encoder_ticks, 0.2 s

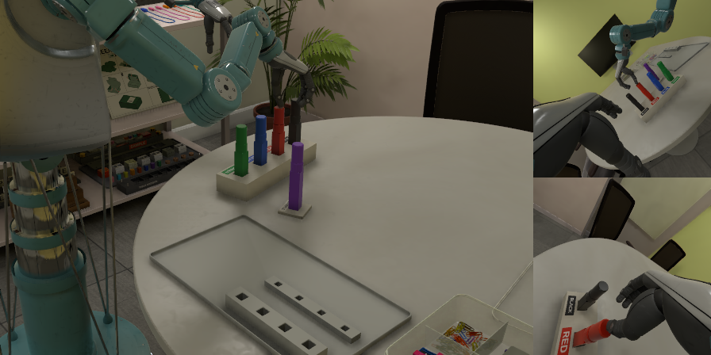R joints 44 23 -38 95 10 -91 56, 567 -210 181, 0 0 -100, 93 -37 0, 34, tips 15 22 125, 22 72 125, 4 72 125. L joints 68 23 -52 56 101 -69 -65, 591 103 234, 4 -26 -97, -17 95 -26, 96, tips 15 12 123, 21 -106 124, 4 -106 125. Torso joints 354. Base. Camera -444 -1375 747, 56 69 -45, 78 -62 2
2547,2313,1610,3129,2165,1012,2681,34,15,22,125,22,72,125,4,72,125,2818,2314,1454,2684,3192,1265,1312,96,15,12,123,21,-106,124,4,-106,125,354,0,0,2048

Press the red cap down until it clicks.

2537,2313,1606,3115,2158,1030,2684,35,15,22,125,22,72,125,4,72,125,2820,2310,1454,2677,3192,1264,1310,96,15,12,123,21,-106,124,4,-106,125,353,0,0,2048
